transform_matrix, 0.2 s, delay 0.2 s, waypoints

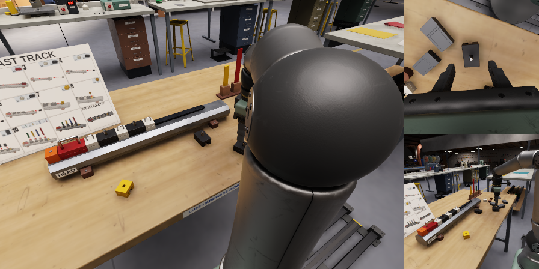R 347 -244 935, 0 0 -100, -41 91 0, 60. Base. Head -30 41. Camera 6 108 1331, 66 -37 -66, -49 -87 0
matrix: -0.914 -0.406 0.000 0.347 -0.406 0.914 -0.005 -0.244 0.002 -0.005 -1.000 0.935; gripper: 0.060
base: 0.000 0.000 0.000
head: -0.518 0.714

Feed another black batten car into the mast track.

matrix: -0.913 -0.408 0.000 0.346 -0.408 0.913 -0.005 -0.245 0.002 -0.005 -1.000 0.895
